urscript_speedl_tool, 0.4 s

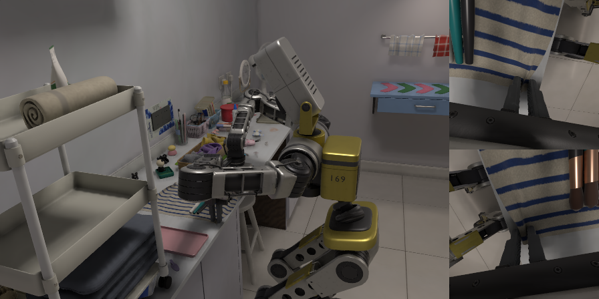R 9 719 1338, -1 100 0, -91 -1 42, 13. L -69 719 1156, 0 100 0, 90 0 -43, 13. Base. Camera 1492, -2 37 93, 100 6 0

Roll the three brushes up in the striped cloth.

speedl(in_tool([-0.001, 0.005, -0.002, 0.01, 0.01, 0.00]), a=5) # right
rq_move(239) # right
speedl(in_tool([0.000, -0.004, 0.000, 0.00, 0.00, 0.00]), a=5) # left
rq_move(239) # left
set_base([0.000, 0.000, 0.000])
